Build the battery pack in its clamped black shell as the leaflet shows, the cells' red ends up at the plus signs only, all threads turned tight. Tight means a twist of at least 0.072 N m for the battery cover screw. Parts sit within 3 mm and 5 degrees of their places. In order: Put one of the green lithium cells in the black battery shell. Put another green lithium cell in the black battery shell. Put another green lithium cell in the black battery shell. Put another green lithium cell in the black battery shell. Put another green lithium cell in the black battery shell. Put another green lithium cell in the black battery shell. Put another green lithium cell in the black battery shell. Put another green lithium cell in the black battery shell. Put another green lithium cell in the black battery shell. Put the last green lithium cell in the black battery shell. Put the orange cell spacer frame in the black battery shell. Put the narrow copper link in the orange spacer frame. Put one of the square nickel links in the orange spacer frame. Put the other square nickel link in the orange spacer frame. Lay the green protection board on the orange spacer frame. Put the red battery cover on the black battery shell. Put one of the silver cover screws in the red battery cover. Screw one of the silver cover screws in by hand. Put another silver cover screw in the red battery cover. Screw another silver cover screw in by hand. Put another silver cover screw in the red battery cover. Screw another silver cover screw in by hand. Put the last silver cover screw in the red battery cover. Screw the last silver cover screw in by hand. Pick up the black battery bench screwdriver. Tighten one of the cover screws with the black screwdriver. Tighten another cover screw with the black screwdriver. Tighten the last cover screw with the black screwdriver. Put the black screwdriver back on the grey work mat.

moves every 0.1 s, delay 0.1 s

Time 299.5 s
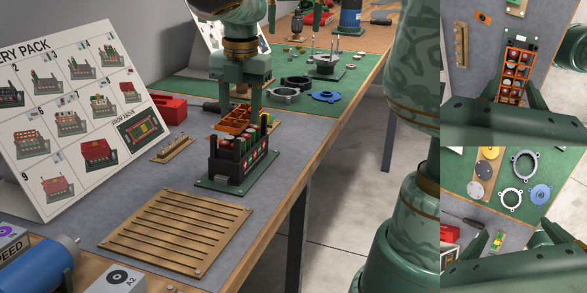C525 R546570574500600500598500521110e611487591 L508593476501600500591500457053e496517407

hold
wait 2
L500506500500501500500
L501513500
L501515500
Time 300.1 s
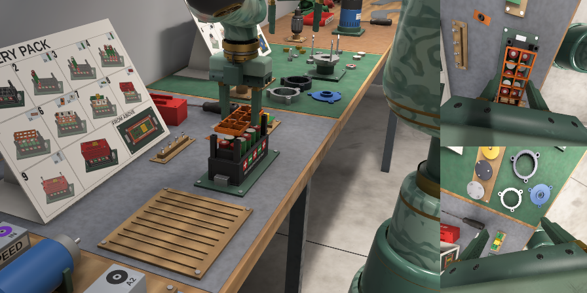C525 R546570574500600500598500521110e611487591 L508596476501600500590499457053e497519408

L501513499
L500510499
L500507500
L500506500
